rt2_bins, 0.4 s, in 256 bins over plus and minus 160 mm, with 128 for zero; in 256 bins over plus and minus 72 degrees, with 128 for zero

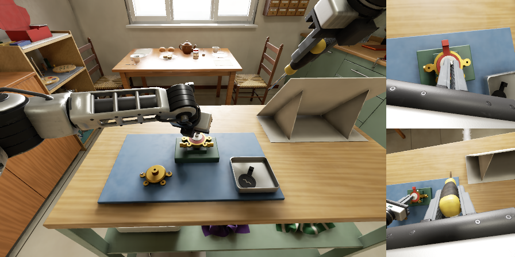R 481 -302 372, 58 1 -82, 2 -100 0, 29. L 524 -59 129, 51 -23 -83, -41 -91 0, 5. Base. Head -6 40. Camera 125 -8 478, 76 -8 -65, -10 -100 0

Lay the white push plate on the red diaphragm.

0 128 128 128 128 128 128 211 128 128 125 128 128 128 255 128 128 128 128 128
